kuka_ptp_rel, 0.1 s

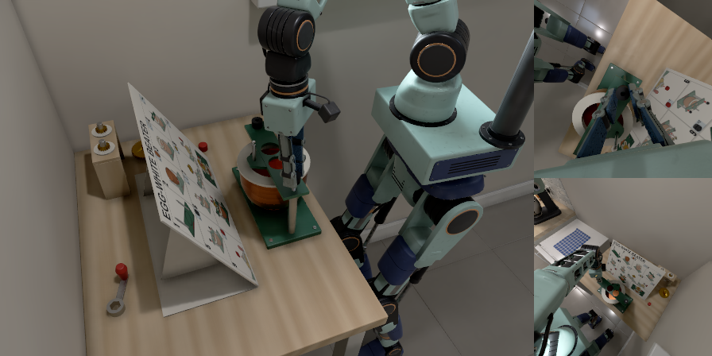R joints 37 23 65 121 -21 52 79, 379 136 191, -6 6 -100, 63 77 0, 25. Torso joints 422. Base. Camera 574 720 758, -17 -70 -69, -97 24 0

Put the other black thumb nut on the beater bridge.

PTP_REL {A1 -0.34, A2 0.20, A3 -0.30, A4 0.16, A5 -0.25, A6 -0.31, A7 0.24}
GRIP(0.3)
